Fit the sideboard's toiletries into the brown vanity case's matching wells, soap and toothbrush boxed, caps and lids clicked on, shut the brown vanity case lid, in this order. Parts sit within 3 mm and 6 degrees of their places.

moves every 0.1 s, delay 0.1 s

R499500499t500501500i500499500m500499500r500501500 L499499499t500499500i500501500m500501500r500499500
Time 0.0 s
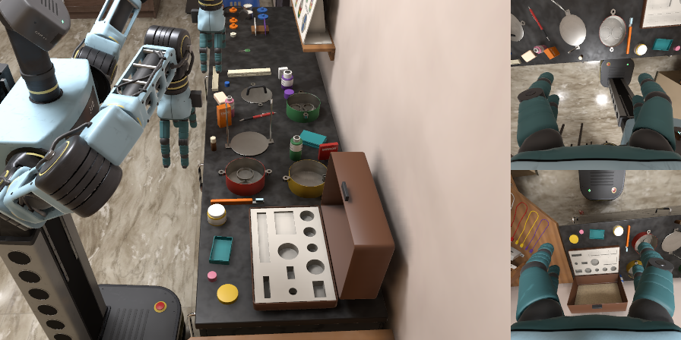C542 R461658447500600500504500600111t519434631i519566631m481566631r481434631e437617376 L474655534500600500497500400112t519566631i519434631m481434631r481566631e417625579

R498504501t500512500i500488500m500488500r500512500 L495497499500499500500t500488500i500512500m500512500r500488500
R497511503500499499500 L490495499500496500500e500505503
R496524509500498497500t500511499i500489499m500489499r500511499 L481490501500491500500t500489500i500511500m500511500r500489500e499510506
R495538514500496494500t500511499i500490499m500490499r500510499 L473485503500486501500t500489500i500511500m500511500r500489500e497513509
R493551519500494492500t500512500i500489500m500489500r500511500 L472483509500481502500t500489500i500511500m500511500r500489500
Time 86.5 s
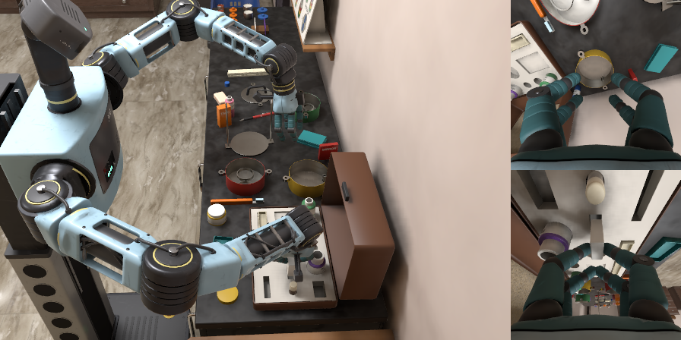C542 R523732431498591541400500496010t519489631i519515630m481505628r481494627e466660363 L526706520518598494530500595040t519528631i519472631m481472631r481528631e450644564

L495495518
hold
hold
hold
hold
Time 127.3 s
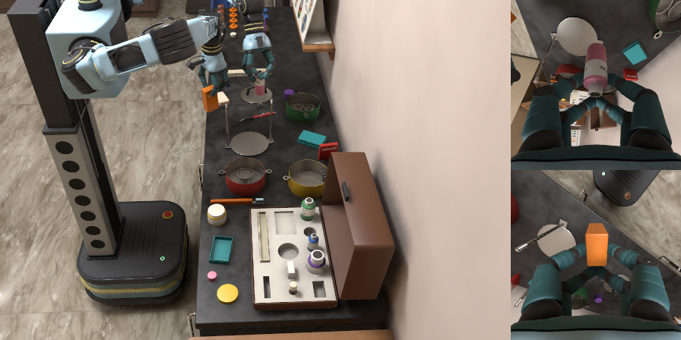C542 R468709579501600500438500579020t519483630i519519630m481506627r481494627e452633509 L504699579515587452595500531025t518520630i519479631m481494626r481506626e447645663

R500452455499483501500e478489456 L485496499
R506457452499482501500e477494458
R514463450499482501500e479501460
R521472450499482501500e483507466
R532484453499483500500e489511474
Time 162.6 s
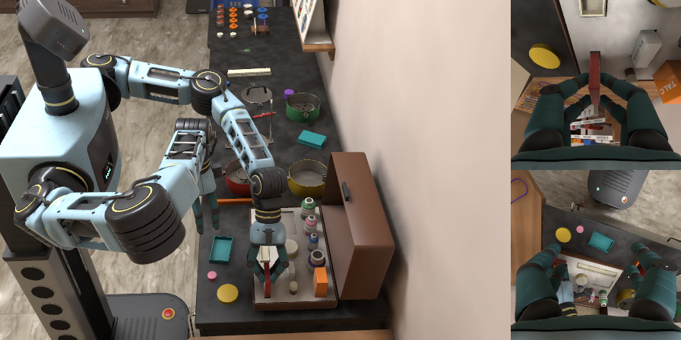C542 R470703439500600500465500594095t518444631i519556631m481556631r481444631e460630366 L508734416500587450600500500007t519510631i519487631m481488631r481511631e470668508

L499512501
Lt500486494m500523487
L498503501
hold
hold
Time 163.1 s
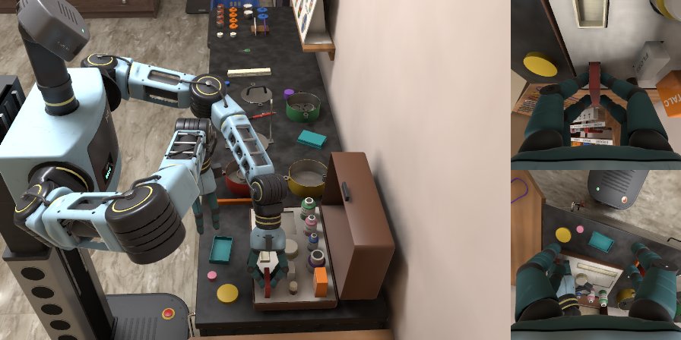C542 R470703439500600500465500594095t518444631i519556631m481556631r481444631e460630366 L508739416500587450600500500007t519510631i519487631m481488630r481511631e470670507

L499499501
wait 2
Lt500492497i500513495m500512495r500488495
Lt500499500i500499500m500499500r500499500
Lt500502500i500498500m500498500r500502500
Lt500504500i500496500m500496500r500504500
Lt500512500i500491500m500491500r500511500
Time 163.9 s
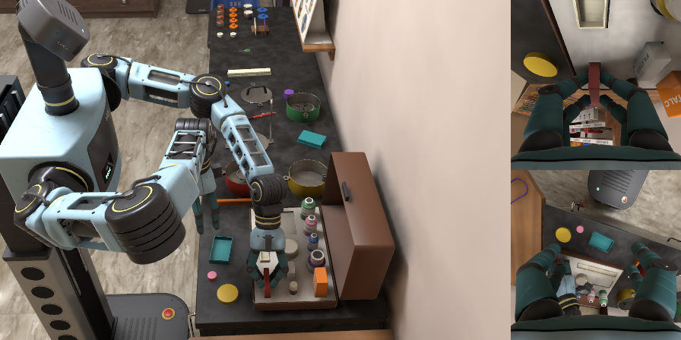C542 R470703439500600500465500594095t518444631i519556631m481556631r481444631e460630366 L508739416500587450600500500012t519512631i519484631m481485631r481513631e470670507

Lt500523500i500480500m500479500r500522500
Lt500518500i500484500m500483500r500518500
Lr500511500
hold
hold
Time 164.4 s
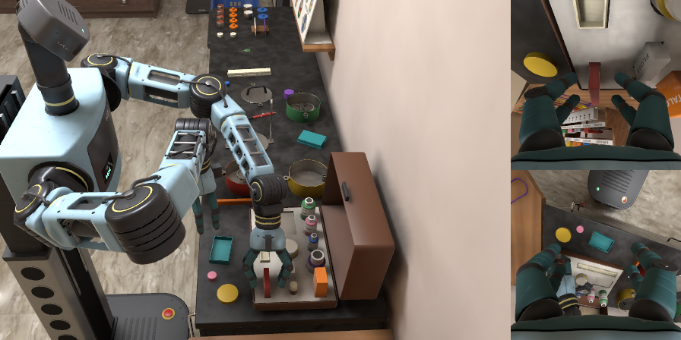C542 R470703439500600500465500594095t518444631i519556631m481556631r481444631e460630366 L508739416500587450600500500051t519534631i519467631m481467631r481533631e470670507

L499497501
L499492501
L499483502501499500500
L498473505501498500500
L496466514503495500500
L494464526504491500500
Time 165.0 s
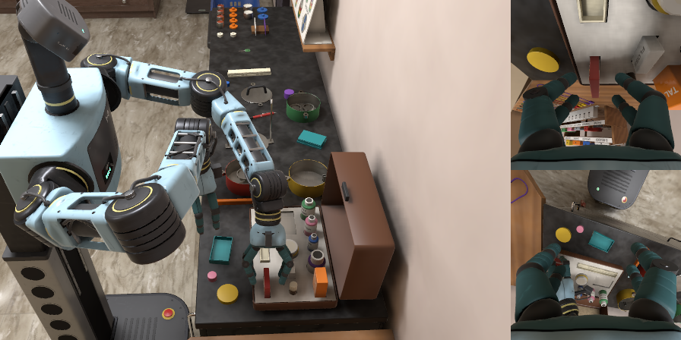C542 R470703439500600500465500594095t518444631i519556631m481556631r481444631e460630366 L508735417500587451600500501052t519534631i519466631m481466631r481533631e470667508

L491469537506486501500
L490476544508482501500
L490484546509480502500
L491489545510479503500
L491492543510478504500e493471519
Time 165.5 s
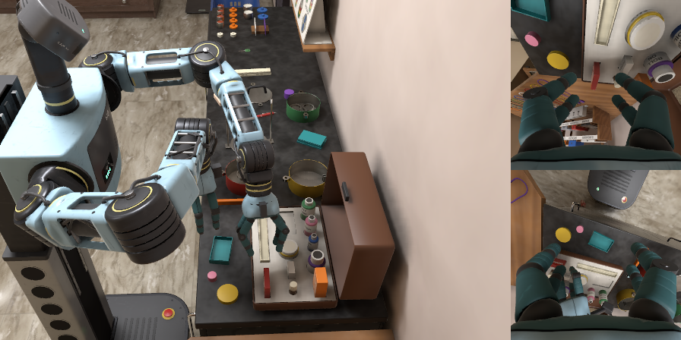C542 R470703440500600500465500594095t518444631i519556631m481556631r481444631e460630366 L506723431509591459598500521052t519534631i519466631m481466631r481533631e470653521

L492493541510478504500
L492494539510478504500
L492495538510479505500
R500503501500501500500 L492495538509478506500
R502509503500503500500 L492496538509478506500
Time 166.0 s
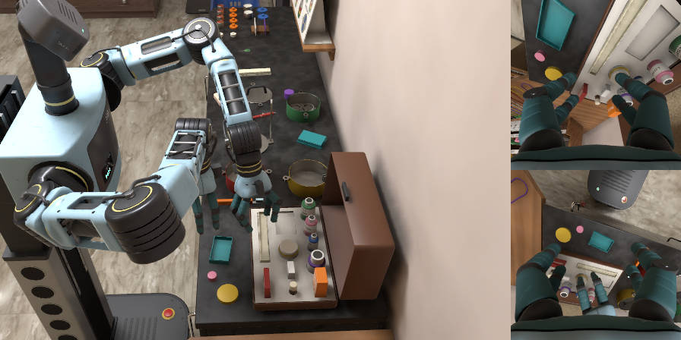C542 R470703439500600500465500594095t518444631i519556631m481556631r481444631e460630366 L503720449515596476586500551052t519534631i519466631m481466631r481533631e467642529

R505521506500506500500 L493496538508478507500
R508534509500511500500 L492497540508478507500
R511544511500515500500e516514520 L492497542507478508500
R512549513500519499500e518517523 L492497545507478508500
R512551513500521499500e517517523 L491497548507479508500
